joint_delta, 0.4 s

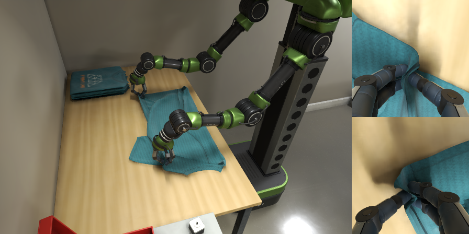R joints 2 34 70 -8 -68 -169, 726 -255 853, -5 -1 -100, -97 22 5, 0, tips 0 -6 145, 12 4 147, -12 5 146. L joints 7 30 76 8 -66 169, 714 279 849, 0 0 -100, 100 -8 0, 0, tips 0 4 144, 12 -11 146, -12 -11 146. Torso joints 579. Base. Camera 874 994 1716, -22 -74 -64, -96 28 1

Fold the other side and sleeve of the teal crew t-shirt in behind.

R503471618500451505500t500531479i500473484m500475486 L509489576513454486500t500470479i500526487m500526486 B500500500
